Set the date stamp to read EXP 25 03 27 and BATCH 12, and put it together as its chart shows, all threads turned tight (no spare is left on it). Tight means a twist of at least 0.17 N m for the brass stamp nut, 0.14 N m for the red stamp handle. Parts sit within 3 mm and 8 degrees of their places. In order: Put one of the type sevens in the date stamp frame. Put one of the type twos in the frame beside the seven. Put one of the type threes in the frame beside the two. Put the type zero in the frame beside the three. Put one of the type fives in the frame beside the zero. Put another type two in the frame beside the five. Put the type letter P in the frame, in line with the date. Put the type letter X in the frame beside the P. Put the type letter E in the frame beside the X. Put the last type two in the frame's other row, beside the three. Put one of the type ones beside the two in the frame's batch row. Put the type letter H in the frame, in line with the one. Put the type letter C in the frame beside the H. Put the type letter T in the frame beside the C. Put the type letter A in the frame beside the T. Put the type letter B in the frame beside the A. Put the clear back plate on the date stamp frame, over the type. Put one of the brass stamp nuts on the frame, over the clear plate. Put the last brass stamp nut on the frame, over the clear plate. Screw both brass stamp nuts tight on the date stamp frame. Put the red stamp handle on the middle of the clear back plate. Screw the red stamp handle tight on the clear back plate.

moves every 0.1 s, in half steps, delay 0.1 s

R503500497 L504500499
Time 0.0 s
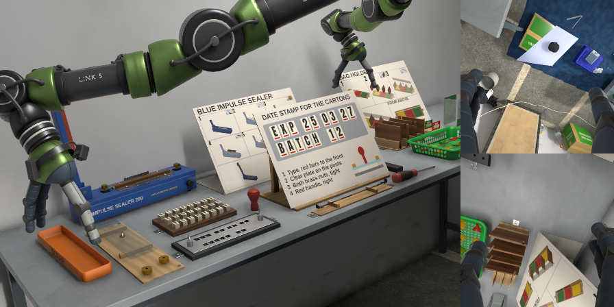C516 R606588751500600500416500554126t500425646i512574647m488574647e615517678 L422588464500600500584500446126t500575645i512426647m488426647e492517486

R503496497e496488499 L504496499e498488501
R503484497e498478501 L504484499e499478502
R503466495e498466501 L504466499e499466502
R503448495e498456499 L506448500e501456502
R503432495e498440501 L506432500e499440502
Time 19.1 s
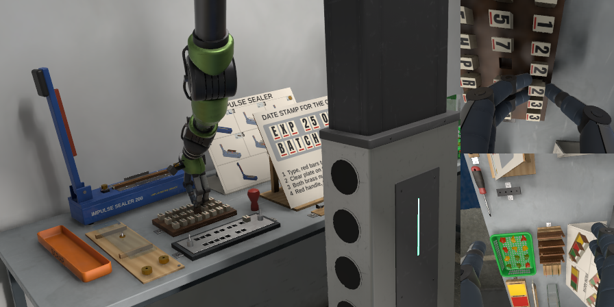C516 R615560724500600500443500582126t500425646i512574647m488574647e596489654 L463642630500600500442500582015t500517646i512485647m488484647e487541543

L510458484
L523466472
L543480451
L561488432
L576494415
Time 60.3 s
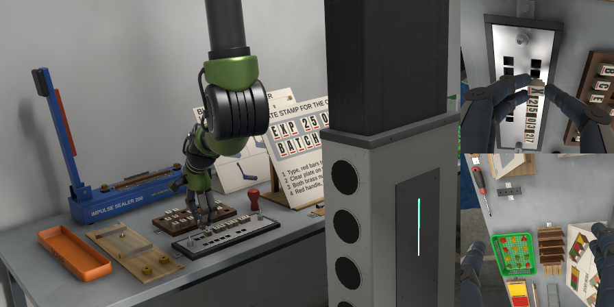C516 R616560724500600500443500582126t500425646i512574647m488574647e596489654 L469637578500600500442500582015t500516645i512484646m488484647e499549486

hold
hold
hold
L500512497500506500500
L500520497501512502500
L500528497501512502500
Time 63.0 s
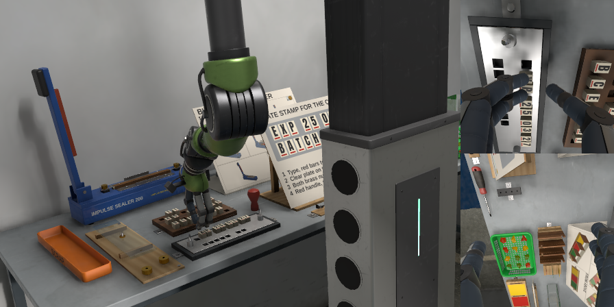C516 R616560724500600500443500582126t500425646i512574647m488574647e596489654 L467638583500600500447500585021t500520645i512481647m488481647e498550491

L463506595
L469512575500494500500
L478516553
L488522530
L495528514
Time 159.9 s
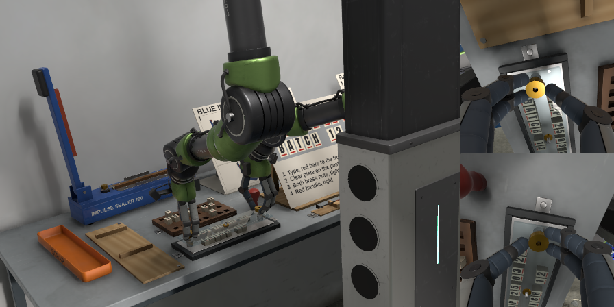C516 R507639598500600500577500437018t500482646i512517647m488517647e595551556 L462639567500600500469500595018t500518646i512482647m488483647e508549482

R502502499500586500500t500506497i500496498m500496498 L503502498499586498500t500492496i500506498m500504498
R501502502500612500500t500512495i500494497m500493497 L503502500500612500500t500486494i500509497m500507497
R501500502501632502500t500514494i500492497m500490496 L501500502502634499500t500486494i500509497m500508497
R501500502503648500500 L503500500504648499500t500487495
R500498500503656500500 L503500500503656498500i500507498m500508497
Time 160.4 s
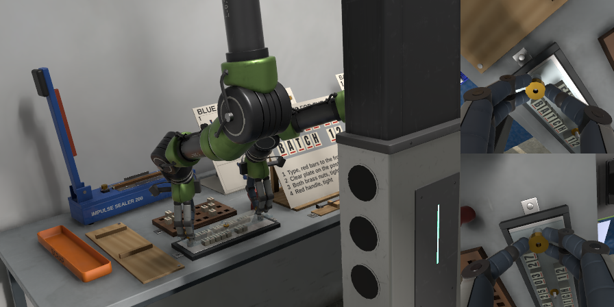C516 R508639598500600498534498406014t500483645i512515646m488515646e590551558 L462639566499600498522502597014t500516645i512485646m488485646e507550486

R500498500503660500500 L502498499503660498500
R500498500502660499500t500511496i500492497 L500498500500660497500
R500498500500660497500 L500498500500662497500
R502498499500660497500 L500500500498660497500
R500498497500660497500 L499498498498660497500
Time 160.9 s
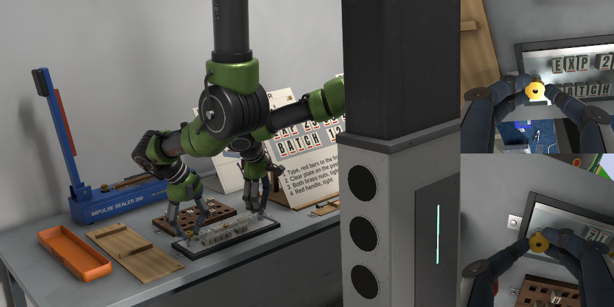C516 R508639598498600500437499422014t500484644i512515646m488515646e574549563 L462639566499600500595501531014t500516645i512485646m488485646e497550499

R500498497499660498500 L500498497496660498500
R500498497499660498500 L500498497497660500500
R500498497497660500500 L500498497497662500500
R500498497497660500500 L499498498497662500500
R500498497496660501500 L500498500497662500500
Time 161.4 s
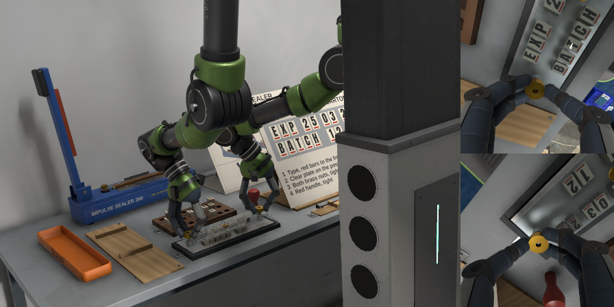C516 R508639598499600501401499515014t500484644i512514646m488515646e563545570 L462639566500600501575501434014t500516645i512485646m488485646e491549509

R500498497496660501500 L500498500498660501500
R500498497497660500500 L500498500498660501500
R500498497497660500500 L500498500498662504500
R500498497497660500500 L500498500498662504500
R499498498497662502500 L498498501498662504500
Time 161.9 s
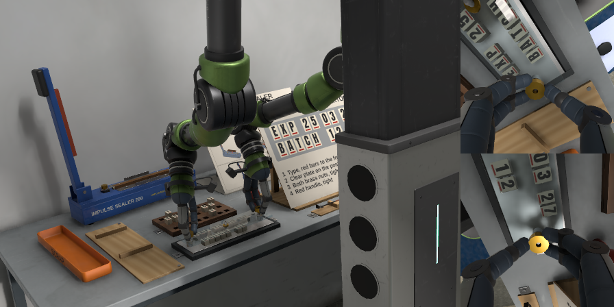C516 R508639598500600501464499593014t500484644i512514646m488515646e568547572 L462639565501600501481501402014t500516645i512485646m488485646e495549509

R499498498497662502500 L500498503500662503500
R499498498498660501500 L500498503500662503500
R499498498498660501500 L500498503502662503500
R499498498500660503500 L500498503502662503500
R499498498500658503500 L500498503502660503500
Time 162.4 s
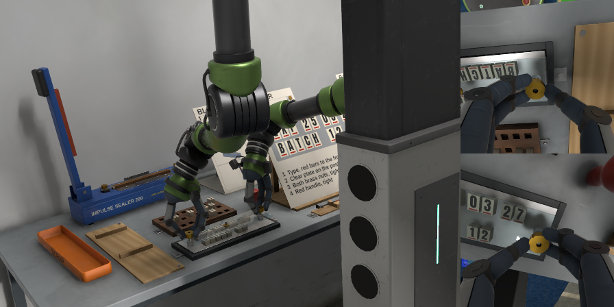C516 R508639598501600501563499578014t500484644i512515646m488515646e582550564 L462639566502600499405502468014t500516645i512485646m488485646e500551495

R500498500501646504500 L501498502504648505500
R502498499501630504500 L501498502505634503500
R502498499501614504500 L501498502505616503500
R499498498501582504500 L500498503505584503500
Lt500488496i500508497
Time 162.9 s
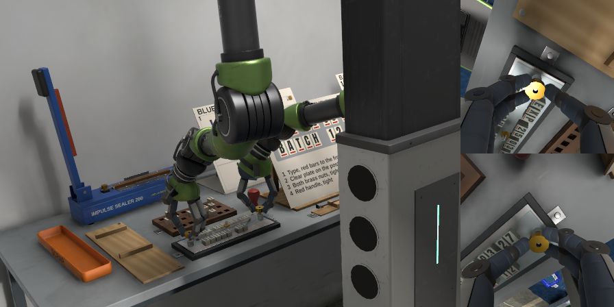C516 R508639598501600499600499495014t500484644i512515646m488515646e593551557 L462639566502600498418503558014t500516645i512485646m488485646e505550483

hold
R499498498501508502500
hold
hold
hold
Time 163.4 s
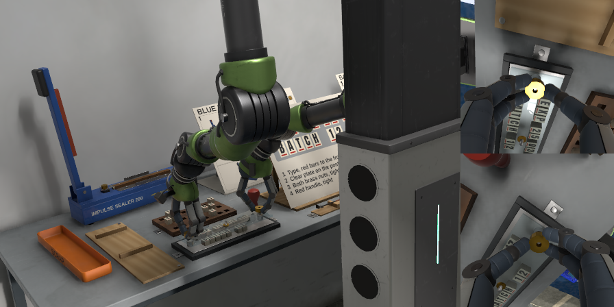C516 R507639598500600500597500474014t500484644i512515646m488515646e595551556 L462639566500600500433500574014t500516645i512485646m488485646e507550481

R502500499500498500500t500508497i500493498m500492497 L502498499500498500500t500491497i500507498m500507498
R502500499500494500500t500503499i500497499m500497499 L502498499500494500500t500497499i500503499m500503499
R502498499500488500500t500499500i500501500m500501500 L502498499500488500500t500501500i500499500m500499500
R502496499500478500500t500498500i500502500m500502500 L502498499500480500500t500502500i500498500m500498500
R502496499500452500500t500497500i500503500m500503500 L503498498500454500500t500503500i500497500m500497500
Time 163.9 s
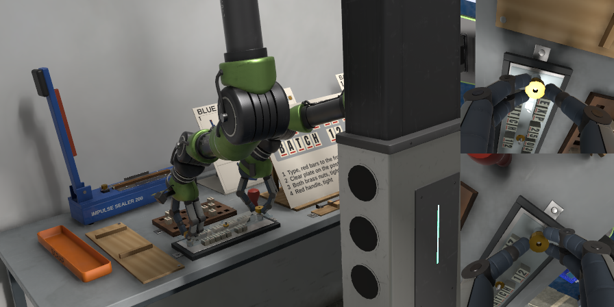C516 R507639598500600500597500478017t500482645i512516646m488517647e595551556 L462639566500600500430500571017t500517645i512484646m488483646e507550481

R502498499500424500500t500496500i500503500m500504500 L503498498500424500500t500504500i500496500m500496500
R502500499500396500500i500503500 L502500499500396500500t500505500i500495500m500496500
R500502497500374500500 L499500498500374503500t500505500
R498500497500358503500i500502500m500502500 L497500500500358503500i500498500m500498500
R498500497500348503500t500499500i500502500 L497500500500348503500t500501500
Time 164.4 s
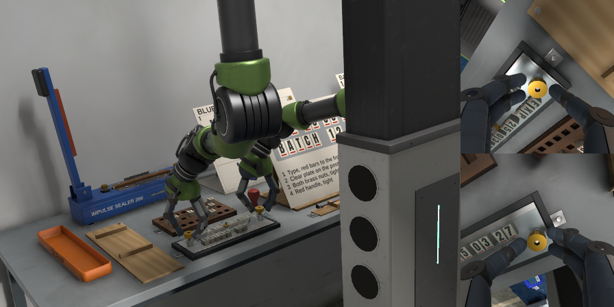C516 R508639598501600501594499533025t500478645i512520647m488521647e591551558 L462639566501600500403501524029t500524646i512478646m488479646e504550485

R499500498497344502500 L499498498500344503500t500499500
R500500497498342501500t500499501m500501500 L502498499498342501500
R503500498497342500500 L502500496498342501500
R503500498499342498500t500499500 L502500496497342500500
R505500496499342498500 L502500496497342500500
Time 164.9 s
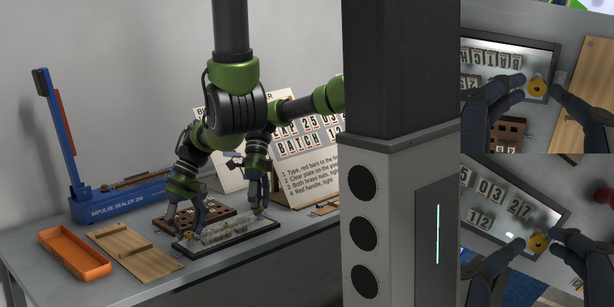C516 R508639598499600501522499598028t500477646i512522647m488522647e578549567 L462638566500600502429501430029t500524646i512478646m488478646e499550500

R503500498500342497500 L503500498498342497500
R506500498499342496500 L503500498498342497500
R504500499501342494500 L503500498498342497500
R504500499502342496500 L503500498498342497500
R504500499502342496500 L503500498499342498500
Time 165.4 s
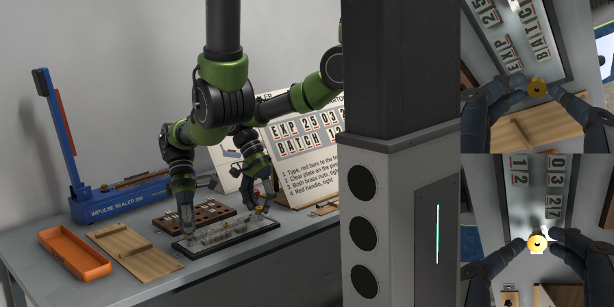C516 R508639598498600500427499569029t500476645i512522647m488522647e565546572 L462638566499600501524501403029t500524646i512478646m488478646e493549510

R504500499500342497500 L503500498499342498500
R504500499500342497500 L504500499500342497500
R503500500502342499500 L504500499500342497500
R502500499502342499500 L503500500500342497500
R503500500503342498500 L503498500500342497500
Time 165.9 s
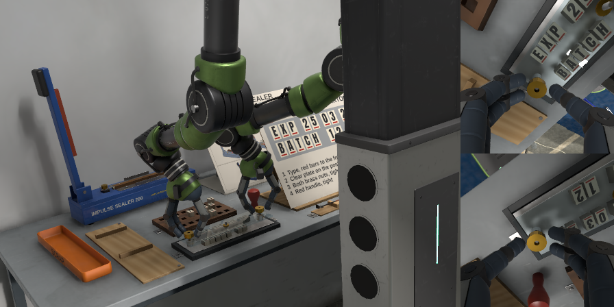C516 R508639598499600499404498473029t500476645i512522647m488522647e565546568 L462638566499600500596501471029t500524646i512478646m488478646e492549507

R503500500504342499500 L503500500502342499500
R503500500503342500500 L503500500502342499500
R503500500503342500500 L503500500502342499500
R502500499503342500500 L502500499501342502500
R500500500501342502500 L500500500501342502500
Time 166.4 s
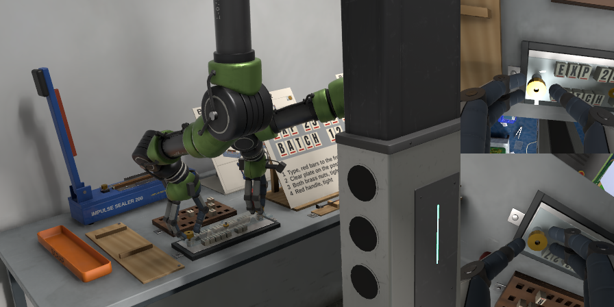C516 R508638598500600499474499403029t500476645i512522647m488522647e578550561 L462638566500600499574501567029t500524646i512478646m488478646e500551495

R500500500502348503500 L500500500501350502500
R500500500501364504500 L500500500504364502500
R500500500502380506500 L500500500502380503500
R497500500502400506500 L500500503504400505500
R498500501504432505500 L501500504505432503500
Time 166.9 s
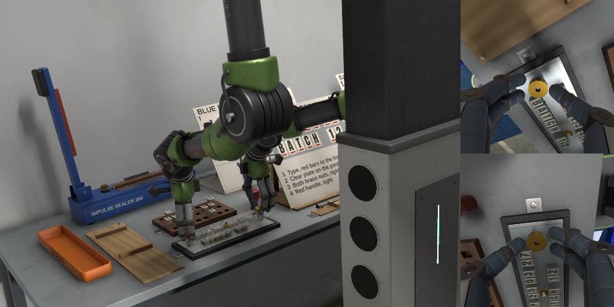C516 R508638598501600499561498421029t500476645i512522647m488522647e592551557 L462638566501600498491502600029t500524646i512478646m488478646e508550484

R498500501502462503500 L501500504
hold
hold
hold
hold
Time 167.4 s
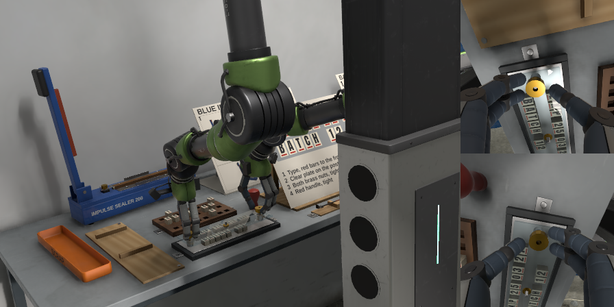C516 R508638598500600500578500437029t500476645i512522647m488522647e595551556 L462638566500600500469500595029t500524646i512478646m488478646e508549482

hold
R502504499t500504500i500495500m500494500 L502504499t500495500i500504500m500505500
R502506499
Rt500504500i500495500m500494500 L502506499t500495500i500504500
R500506500500504500500t500504500i500495500m500494500 L502504499498504501500t500495500i500504500m500505500
R502504499500530500500t500504500i500495500m500494500 L502504499497530500500t500495500i500504500
R502504499500558500500t500501500i500498499m500498499 L503502498497558500500t500500499i500501500m500499500
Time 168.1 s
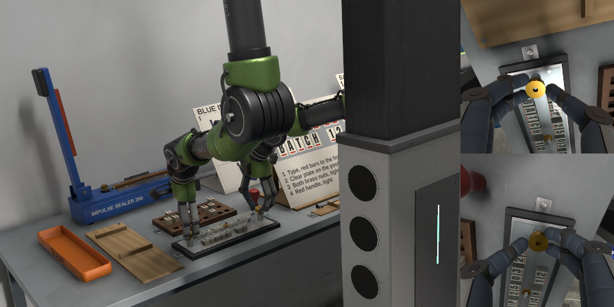C516 R508639598500600500578500437019t500481645i512517647m488516647e595551556 L462639566500600500469500595019t500518646i512482646m488482647e508549482

R501502502500586500500t500506498i500495498m500494497 L503504498499586498500t500495498i500503499m500503499
R501502502500612500500t500511496i500493497m500491496 L503502498502612499500t500489496i500506498m500506498
R501500502501632502500t500513495i500492497m500490496 L501500502502632499500t500485495i500509497m500510497
R501500502503648500500t500513495m500490496 L503500500503648498500t500487495m500508497
R501500502503656500500t500512495 L503500500503656498500t500487495m500509497
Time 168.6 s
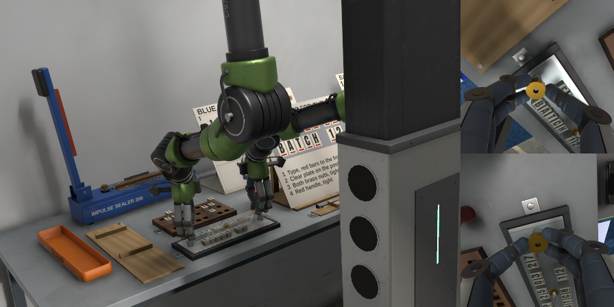C516 R508639598500600498535498406014t500483645i512514646m488514646e590551558 L462639566500600498522502598014t500516645i512485646m488485646e507550486

R501500502502660499500i500492498 L502500499503660498500
R502500499502660499500t500511496 L502500499500662497500
R502498499500660497500 L502498499500662497500
R502498499500660497500 L502498499499660498500
R502500499500660497500 L500498497498660497500
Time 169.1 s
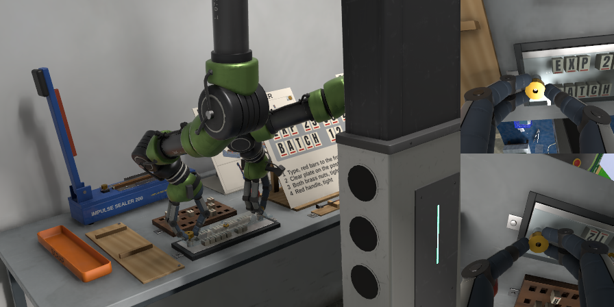C516 R508639598498600500438499422014t500483645i512514646m488514646e574549563 L463639566499600500595501531014t500516645i512485646m488485646e497550499

R502500499499660498500 L500498497496660498500
R500500497499660498500 L500498497496660498500
R502498496497660500500 L500498497497660500500
R500498497497660500500 L499498498497660500500
R500498497496662501500 L500498500498662501500
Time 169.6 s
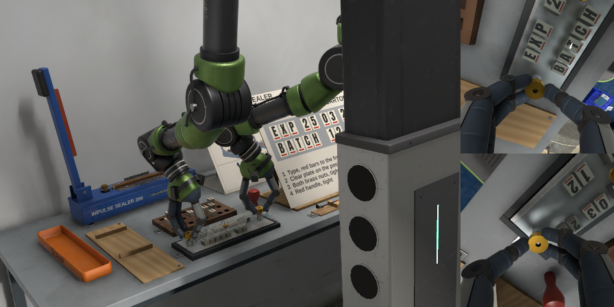C516 R508639598499600501401499515014t500483645i512514646m488514646e563545570 L462639566500600501575501434014t500516645i512485646m488485646e491549510

R500500497496662501500 L500498500498662501500
R500500497496662501500 L500498500498662501500
R500498497497660500500 L500498500497662502500
R500498497497660500500 L500498500498662504500
R499498498497660500500 L500498500500662503500
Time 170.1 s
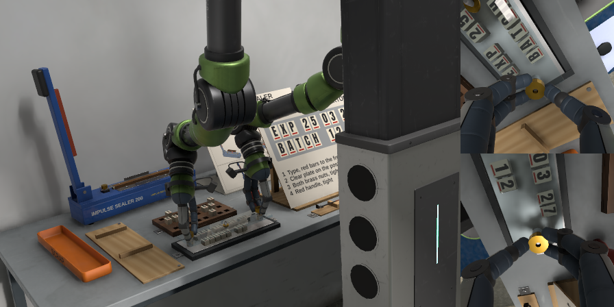C516 R508639598500600501464499593014t500483645i512514646m488514646e568547572 L462639565502600501481501402014t500516645i512485646m488485646e495549509

R499498498497660502500 L498498501500662503500
R499500498497660502500 L500498503501662504500
R499500498500660503500 L500498503501662504500
R499500498500660503500 L500498503502664503500
R499500498500658503500 L500498503502662503500
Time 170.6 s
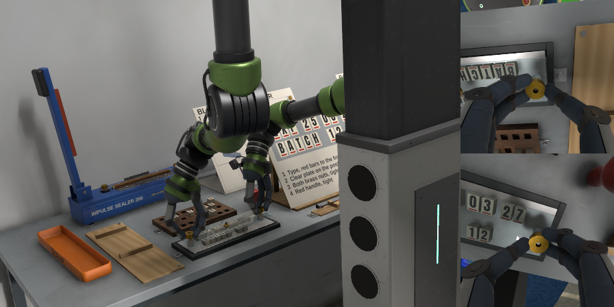C516 R508639598501600500562499578014t500483645i512514646m488515646e582550564 L462639566502600499406502467014t500516645i512485646m488485646e500551495

R499498498500646503500 L501498502504648502500
R502498499500630503500 L501498502505632503500
R500498497501614504500 L501498502505616503500
R499498498501582504500 L501498502505584503500
R499500498502548503500
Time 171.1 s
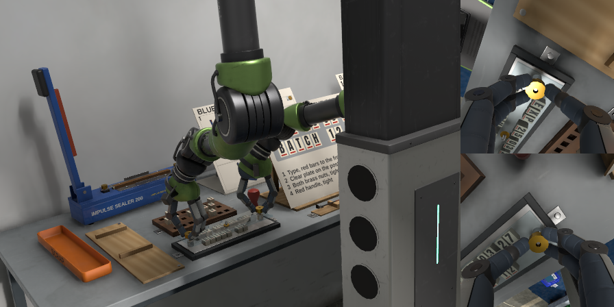C516 R508639598501600499600499496014t500483645i512514646m488515646e593551557 L462639566502600498418503557014t500516645i512485646m488485646e505550483

hold
hold
hold
hold
hold
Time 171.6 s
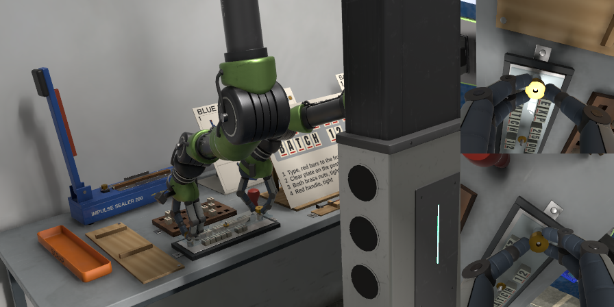C516 R508639598500600500597500475014t500484645i512514647m488515646e595551556 L462639566500600499432501574014t500516645i512485646m488485646e507550481

Ri500491496m500490497 L501498502
Rt500509497i500493497m500492498 Lt500490496i500506498m500508497
R502500499500496500500t500503499i500497499m500497499 L501498502501498502500t500496499i500502499m500503499
R502500499500494500500t500499500i500501500m500501500 L501498502501496502500t500501500i500499500m500499500
R502498499502488499500t500498500i500502500m500502499 L503498500501490502500t500502500i500498500m500498500
R502498499502480499500t500497500i500503500m500503499 L502496499500482500500t500503500i500497500m500497500
R503498498502454499500t500496500i500503500m500504500 L502498499500454500500t500504500i500497500m500496500
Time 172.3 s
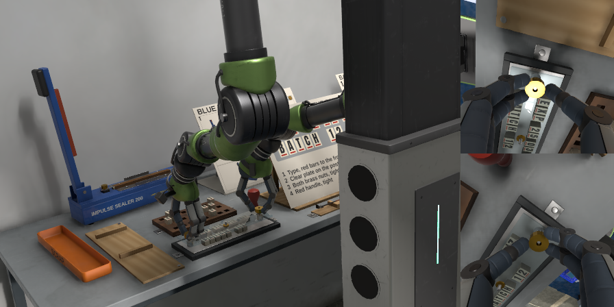C516 R507639598500600500597500478018t500481645i512517647m488517646e595551556 L462639566500600500430500572018t500518645i512482646m488483647e507550481

R502500499500426500500t500495500i500506500m500506500 L502498499500426500500t500505500i500495500m500495500
R502500499500398500500t500497500i500505500m500504500 L500500500500398500500
R499500498498376501500i500503500 L497500500501376502500i500498500
R499500498498360501500 L497500500500360503500
R498500497500348503500 L499500498500350503500
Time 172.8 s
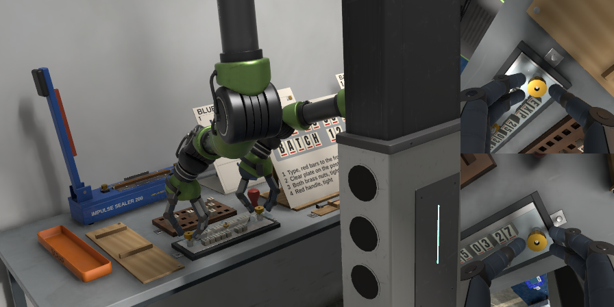C516 R508639598501600500595499531028t500477645i512523647m488522646e591551558 L462639566501600500403501525028t500523645i512478646m488478647e504550485

R500500497498344501500 L499500498500344503500
R502500496498342501500 L500500497498342501500
R503500498497342500500 L500500497498342501500
R503500498499342498500 L502500496497342500500
R503500498499342498500 L503500498497342500500
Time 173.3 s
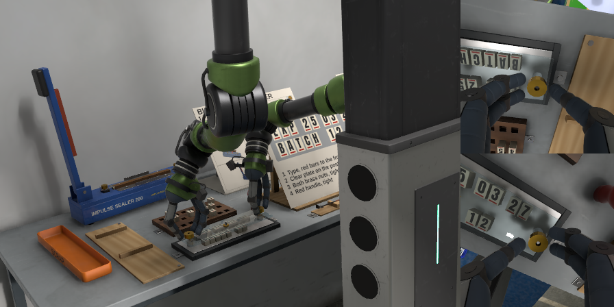C516 R508639598499600501523499597028t500477645i512523647m488522646e578549567 L462639566500600502428501431028t500523645i512478646m488478647e499550499

R503500498500342497500 L503500498496342498500
R506500498499342496500 L503498498498342497500
R506500498501342494500 L503498498498342497500
R506500498501342494500 L505500496498342497500
R504500499502342496500 L503500498499342498500
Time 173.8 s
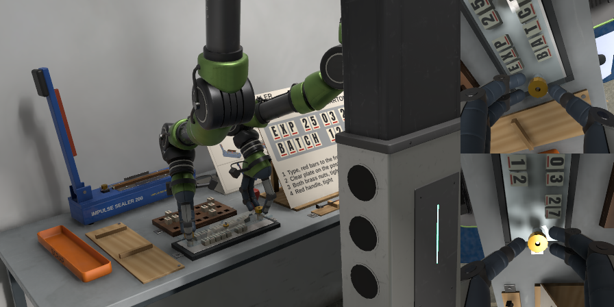C516 R508639598498600500429499570028t500477645i512523647m488522646e565546572 L462638566499600501522501402028t500523645i512478646m488478647e493549510

R503500500500342497500 L503500498499342498500
R503500500502342499500 L503500498500342497500
R503500500502342499500 L504500499500342497500
R503500500503342498500 L504500499500342497500
R503500500503342498500 L503500500502342499500
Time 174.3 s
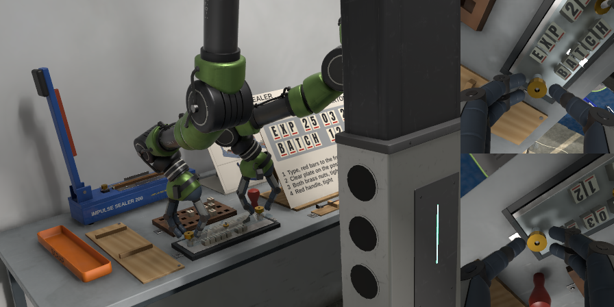C516 R508639598498600499403498475029t500477645i512523647m488522646e564546568 L462639566499600500595501469028t500523645i512478646m488478647e492549507

R503500500503342498500 L503500500500342500500
R503500500503342500500 L503500500500344500500
R502500499503342500500 L503500500502342499500
R502500499503342500500 L503500500503342500500
R502500499501342502500 L502500499503342500500
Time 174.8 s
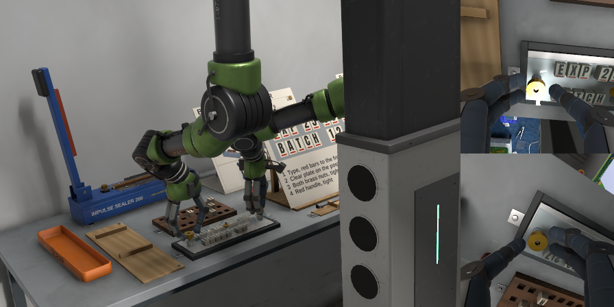C516 R508639598500600499472499404029t500477645i512523647m488522646e578550561 L462639566500600498576501566028t500523645i512478646m488478647e500551496

R500500500502346503500 L500500500502348503500
R500500500501362504500 L500500500502362503500
R500500500501378504500 L498500501502378503500
R498500501502396506500 L500500503504398505500
R498500501504428505500 L500500503505430503500
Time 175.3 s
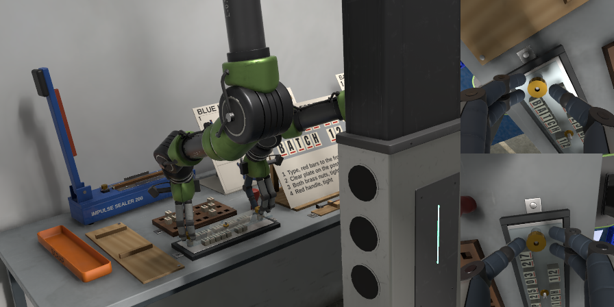C516 R508639598502600499561498420029t500477645i512523647m488522646e592551557 L462639566501600498492502600028t500523645i512478646m488478647e508550484

L501500504504460502500
L501500502
R500502500
hold
hold
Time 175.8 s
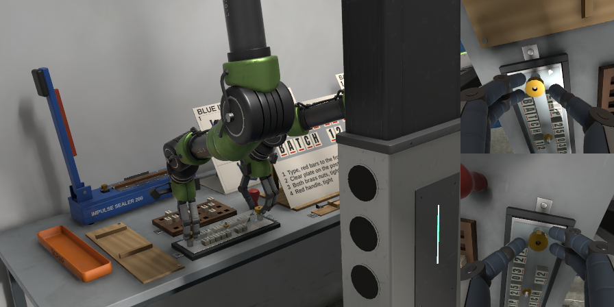C516 R508638598500600500578500437029t500477645i512523647m488522646e595551556 L462638566500600500469500595028t500523645i512478646m488478647e508549482

hold
R500504500t500504501i500494500m500496501 L502504499t500495500i500505500m500505500
R500506500 L503508498501500502500
Rt500504500i500494500m500495500 Lt500495500i500505500m500505500
R500504497498504501500t500506500i500494500m500494500 L502506496500504500500t500495500i500505500m500505500
R500502497497528500500t500506500i500499500m500494500 L502504496500528500500t500498500i500501500m500505500
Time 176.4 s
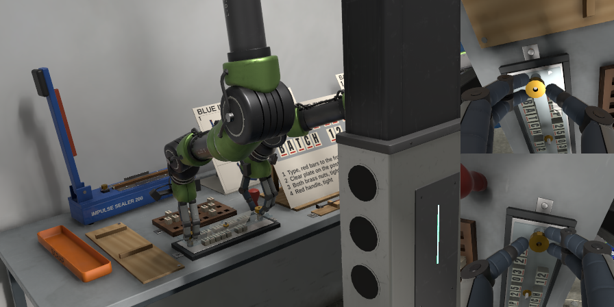C516 R507639598500600500578500437020t500481646i512517647m488518647e595551556 L462639566500600500469500595019t500518646i512482647m488482647e508549482

R502502499497556500500t500501499i500498499m500499499 L500502497500556500500m500501500
R502504499499582498500t500505497i500494498m500496498 L502502499500582500500t500494497i500504498m500503498
R503504500502608499500t500510496i500491497m500493497 L503502500500608500500t500488495i500508497m500506497
R501502502502630499500 L503502500502630499500t500486494i500510497m500508497
R501500502503646500500t500511497m500493498 L503500500502648499500i500508498
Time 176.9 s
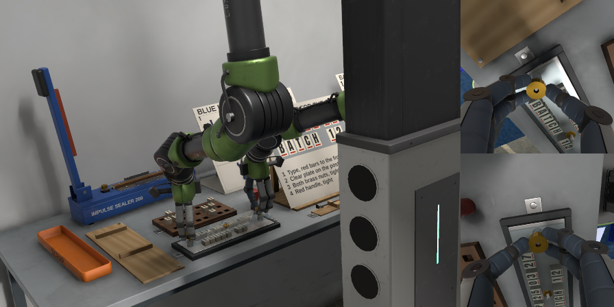C516 R508640598501600498545498411015t500483645i512514646m488515646e592551557 L462639566500600498511502599015t500517645i512485646m488485646e508550484

R501500502503656500500t500511495i500493497m500492497 L503500500503656498500
R500500500504660499500t500512495i500491497m500491497 L503498500503660498500
R502500499503660498500 L502498499500660497500
R500498497500660497500 L502498499500660497500i500508497
R500498497499660498500 L502500499498660497500
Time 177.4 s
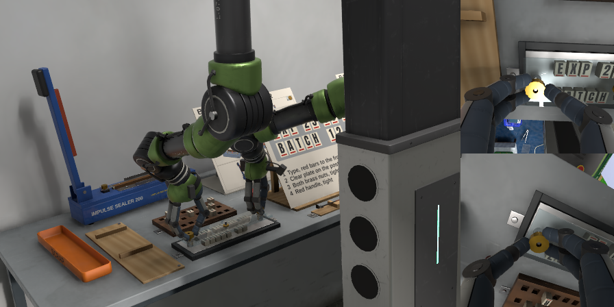C516 R508640598499600500448499415014t500484645i512515646m488515646e577550562 L463639566498600500590501544014t500516644i512485646m488485646e500551496

R500498497499660498500 L500498497498660497500
R500498497498660497500 L500498497497662500500
R500498497498660497500 L500498497497662500500
R500498497496662498500 L500498497497662500500
R500498497497662500500 L500498497496660501500
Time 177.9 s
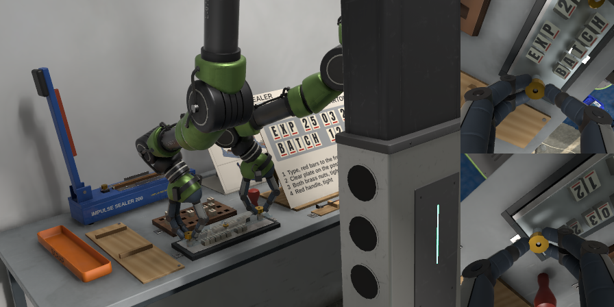C516 R508640598499600501400499502014t500484645i512514646m488515646e564546568 L462639566499600502583502444014t500516644i512485646m488485646e492549507

R499498498497662500500 L502498499496660501500
R499498498497660500500 L502498499496660501500
R499498498496660501500 L502498499497662502500
R499498498496662501500 L502498499497662502500
R496500498497662502500 L500498500498662504500
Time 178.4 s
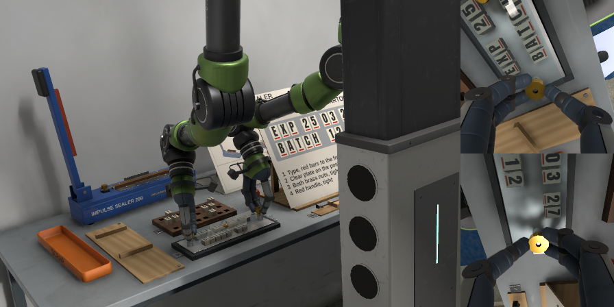C516 R508640598500600501451499587014t500484645i512514646m488515646e565546573 L462639565501600501493501400014t500516644i512485646m488485646e494549510

R496498498497662502500 L500498500498662504500
R496498498497662502500 L498498501500662503500
R497498500497662502500 L498498501500662503500
R497498500498660501500 L500498503500662503500
R499498498500660503500 L501498502501662504500
